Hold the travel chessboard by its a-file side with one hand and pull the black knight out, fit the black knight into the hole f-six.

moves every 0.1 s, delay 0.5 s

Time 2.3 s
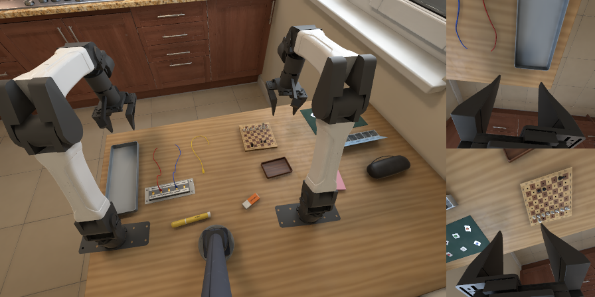C555 R557632380499600498401499489075 L411634363501600499401501488075

hold
R500500499 L504500500501501500500
R499500498500500501500 L510500500502504499500
R497501496500500503500 L524501501504509498500
R494501494499500505481 L542501501507516496486
R491502492499500507500 L558498501510522494500
R490501492500499509475 L567494502513526492486
R489501493501499510500 L569493503515527490500
R489501494502499511482 L568494503515527490487
R489501495503499511500 L568495503514527490500
R490502496503499511481 L569496503514527490486
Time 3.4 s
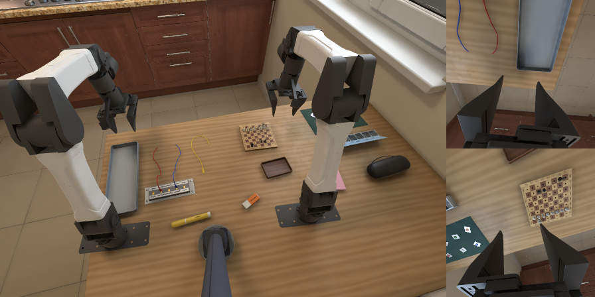C555 R557633379498600496401497489056 L417636362502600499400502495061

R490503497503499511500 L570495504514528490500
R491503498503499511500 L570494504514528490500
R492504498503499511500 L570494504514528489500
R492505499503499511500 L568494504514527489500
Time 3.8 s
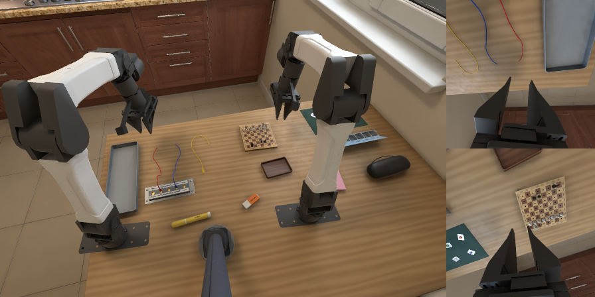C555 R554635377491599494401490489019 L437635362510599508403508521034

R493505499504499511500 L568496504514527489500
R493506500504499511500 L570498504514528490500
R494506501504499511500 L572501505514528490500
R495506503504499511500 L575504506513529490500
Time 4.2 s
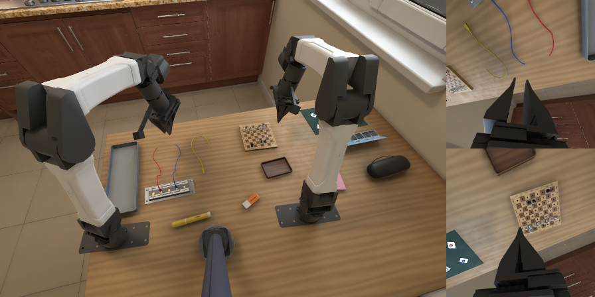C555 R552637375483598493402482489000 L457635362520597514413511547020

R495506503503499511500 L576506508513529490500
R496506503503499511500 L576507508513529490500
R496508502502499511500 L575507507513529490500
R495509501502499511500 L575506506513529490500
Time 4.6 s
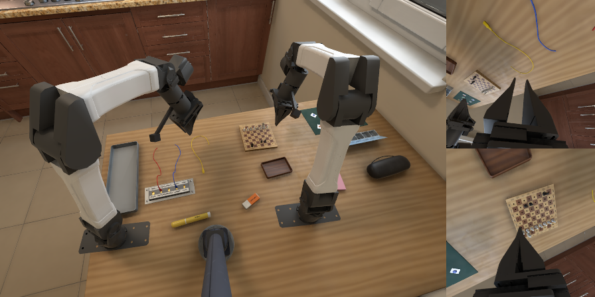C555 R551641373475597492404474489000 L476634361532593518428511569020

R495510501 L575508505513528490500
R496510501501498508500 L573510503512527491500
R497509501 L567513502510523492500
R498508502 L558515501508518493500
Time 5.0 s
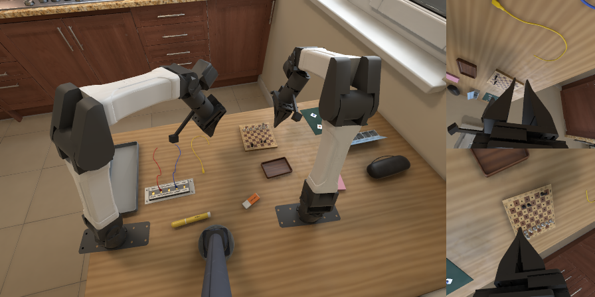C555 R550643374467594493406467489000 L495636361543588518449508586020

L545515501506513495500
L533514502
R499507499499500502500 L522510503
L515506504
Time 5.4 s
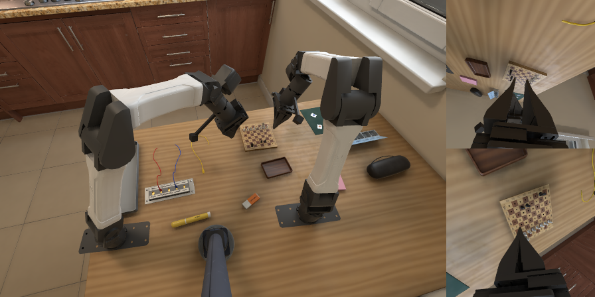C555 R549645374461592494409461488000 L515638361554583515472501596020

hold
hold
hold
hold
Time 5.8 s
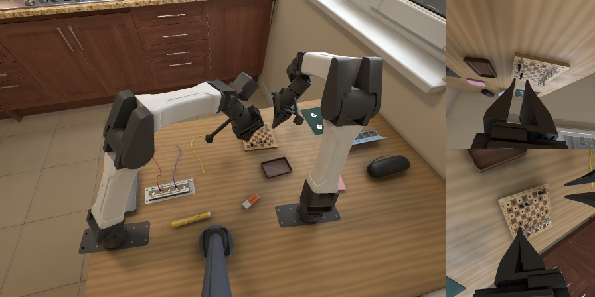C555 R549645374460591495410459486000 L527643361558581512483497599020

R499506499 L508504501
R499512497498499502500 L510506501500501499500
R498519496498498502500 L512509501500500499500
R497527495499497502500 L515514501499499499500
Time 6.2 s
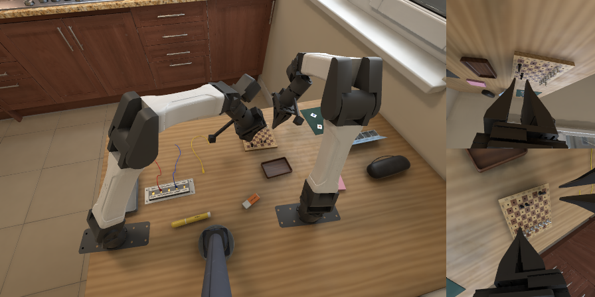C555 R549645374459591495410459486000 L528643361559580513484496599020

R496533495500496502500 L517519500
R495534497502495502500 L516522499
R495531500 L514523499499499500500
R495524503503496502500 L511521499499499501500
R496520504 L508519500499499501500
R503521503502497498500 L506517501499499501500
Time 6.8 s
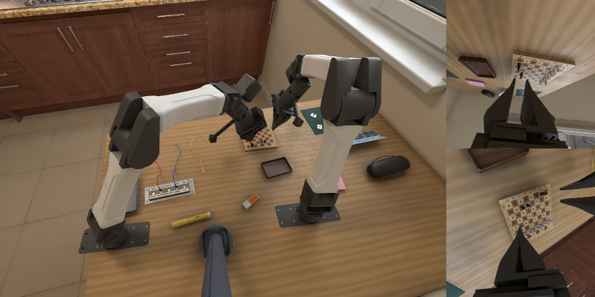C555 R549649373459591494410459486000 L529644362559580513484497599020

R509525501500497495500 L505514501
R514531500499497492500
R517537499499497490500 L505508502500499500500
R517537499499496490500
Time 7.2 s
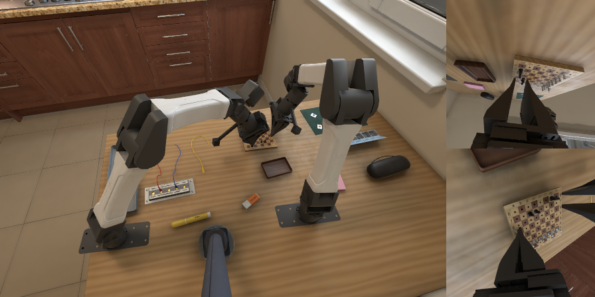C555 R549656372459591494410459483000 L532649361558580511484498599020

L504508501
hold
hold
R516536499 L502509498498499502500
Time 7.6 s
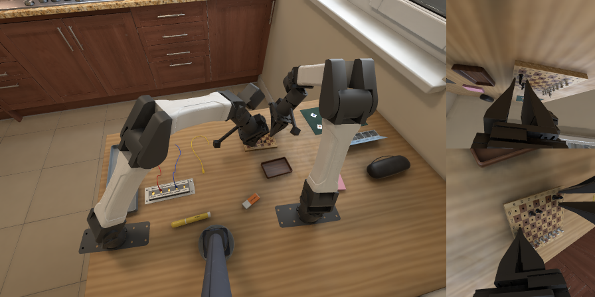C555 R549657373460591495410459482000 L532651361558581511484498599020

L500511495497499503500
hold
L500511495497500503480
hold
L501509496
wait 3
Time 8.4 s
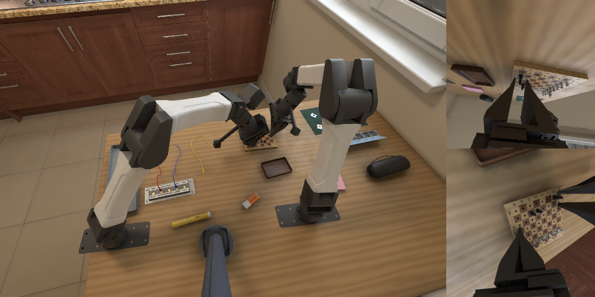C555 R549657373460591495410460482000 L532651361558581510483499599020

L506488500501500498500
L510470503504500494500
L511462504505500492500
L512457504505501491500
L512455504
L512454503
L511457503504501492500
L510462502504501493500
L507471500502501495500
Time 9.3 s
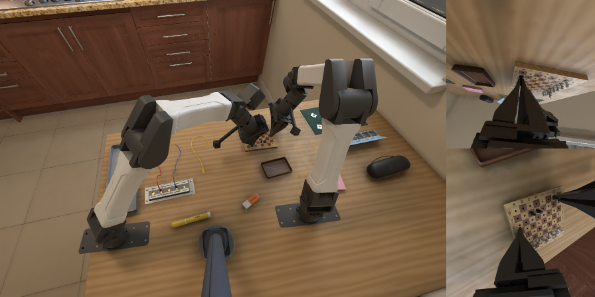C555 R549657373460591495410460482000 L532651361557581510483499599004

L503482497
L501487495499501499500
hold
L502488496
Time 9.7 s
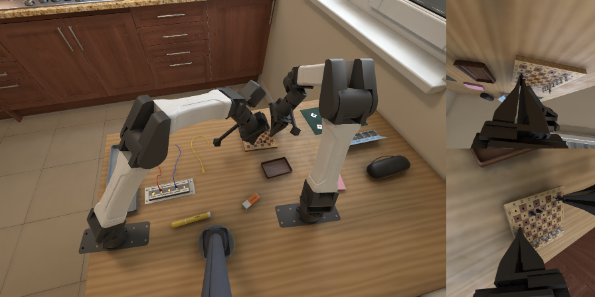C555 R549657373460591495410460482000 L533646362559580512483498599004

L503487497
hold
hold
L503499502499501499500
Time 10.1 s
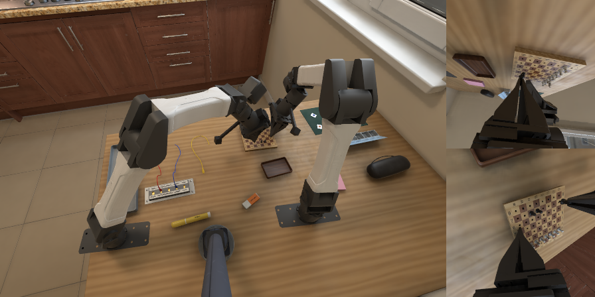C555 R549657373460591495410460482000 L533645362559580512483498599004

L502509507498501501500
L503513513
L504517517
L500523516
L496523514496501503500
L495519509
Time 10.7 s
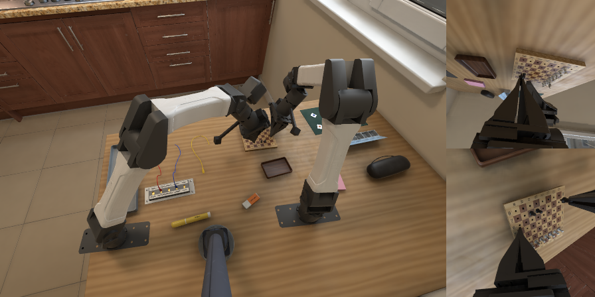C555 R549657373460591495410460482000 L532645362559580511483498599004

L497514505497502502500
L499510501
hold
hold
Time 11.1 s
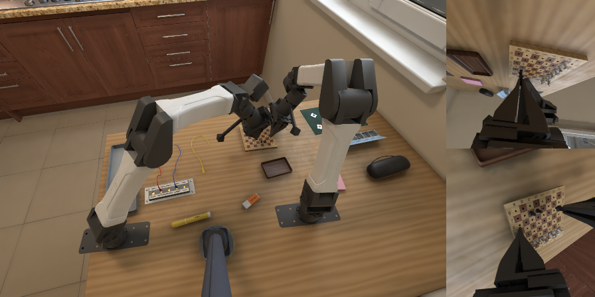C555 R549657373460591495410460482000 L535647366560579512483498599004

hold
hold
hold
hold
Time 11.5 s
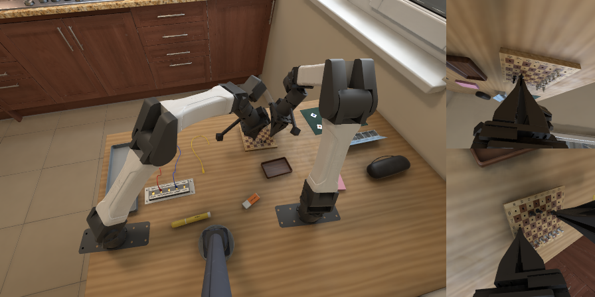C555 R549657373460591495410460482000 L534649368559580511483499599004

L499511502500500502500
L499514504501499502500
L499514505
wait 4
L498515503500499502500
hold
hold
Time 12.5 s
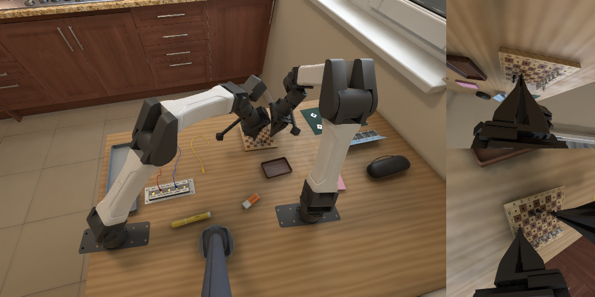C555 R549657373460591495410459482000 L534649368559580511483498599004

L498515502
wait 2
L496516500499499504500
L495517499
L494518499498499505500
L494519499
L493522499497499505500
L493523498
L493524498497499505500
L493524498497499505500
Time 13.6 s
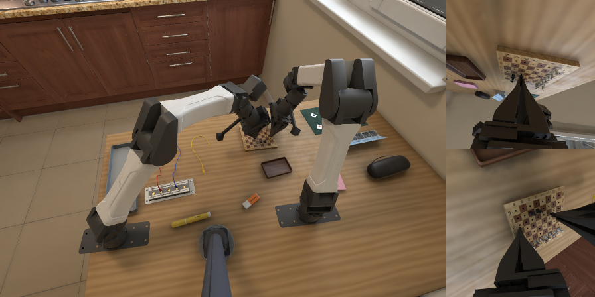C555 R549657373460591494410459482000 L534649369559580512483497598004

hold
L492525497497499506500
L486535491494499509500
L478547485491499513500
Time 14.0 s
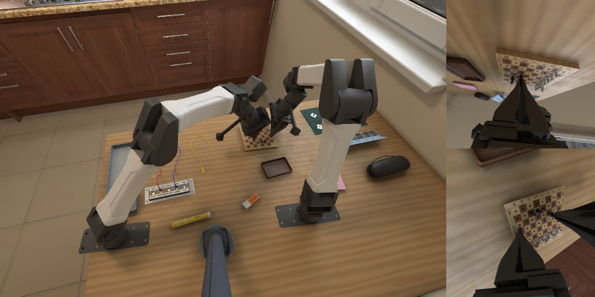C555 R549657373460591494410459482000 L534650369558581512483498598004

L467562480487499519500
L458575475484498523500
L456577474483498524500
L458574474484498523500
L467561479487499519500
L478545485491499513500
L488528492494499508500
L496513497497500503500
L497511499498500502500
L497511499
hold
hold
L499497498499500500500
L501484498500501498500
L501481498
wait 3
L502486499
hold
hold
L504484503502500497500
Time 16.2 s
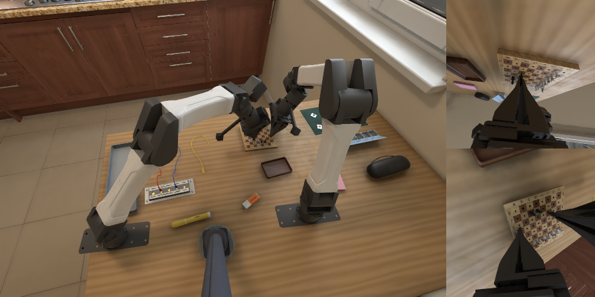C555 R549657373460591494410459482000 L534649368558581512483498598004

L504485504503500497500
L503499503501500499500
L501514500499500501500
L500519500498500502500
L500521499
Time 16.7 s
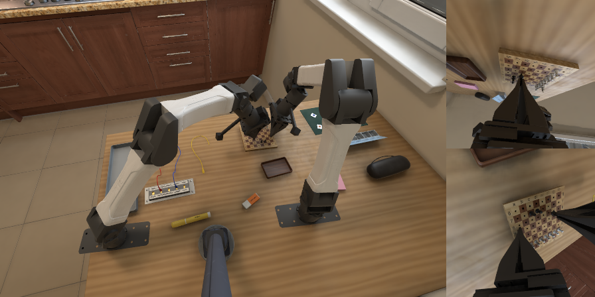C555 R549657373460591494410459482000 L534649368558581511483498599004

L500523499498500503500
L500523499
L499522499
L497522498497500503500
L490532494495499507500
L481546487492499512500
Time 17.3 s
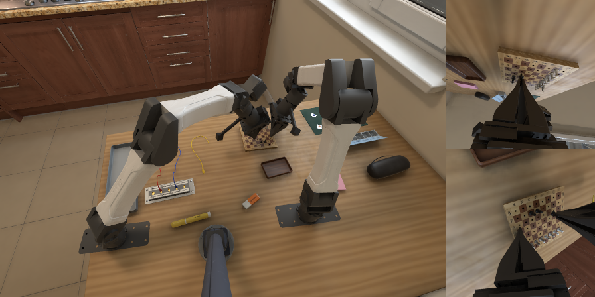C555 R549657373460591494410459482000 L534649368558581511483498599004

L471561479488498518500
L462572472485498522500
L460573471485498523500
L461568473485498522500
L469554479488498517500
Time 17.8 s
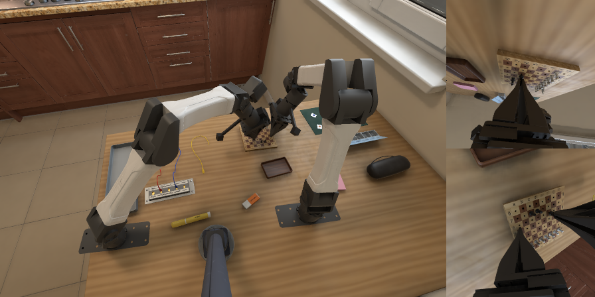C555 R549657373460591494410459482000 L534651368557581511483499599004

L478537486492499512500
L488520493495499507500
L496507499498499502500
L498504500499500501500
L498504500
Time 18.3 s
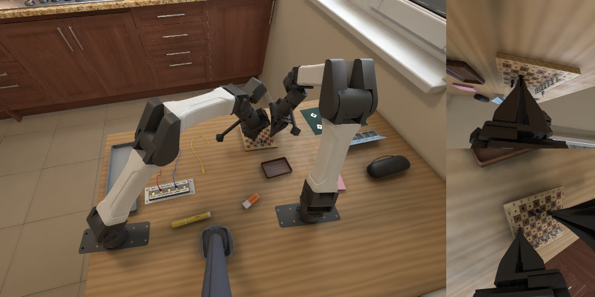C555 R549657373460591494411459482000 L534652368557581511483499599004

hold
hold
L500500500500500500500
hold
hold
hold
L500500500500500500521
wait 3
R514532499499497491500 L500496501
R508522498498498495500 L502483502502500497500
R503509499498500498500 L504471504504500495500
R500494503501500500500 L504461504505500494500
R499481506504500501500 L501450506505498493500
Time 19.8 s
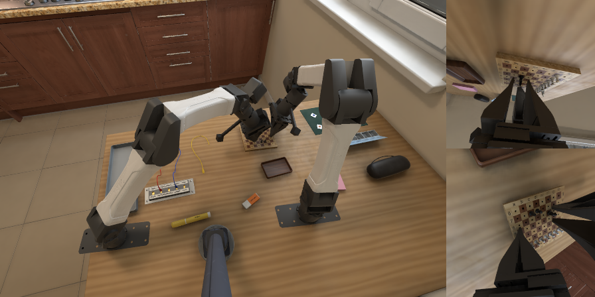C555 R549657373459591495411459482000 L534651368557581511483499598025

R499471508507500501500 L493438511506496493500
R500461509511500500530 L483434516506492495513
R501451511515501499500 L469442520503488498500
R503447510516501497540 L456455522501485500526
R504449509515502495534 L450469521498483502500
R505456507512502494531 L452479517497484503516
R504466504508502494500 L462488510497487504500
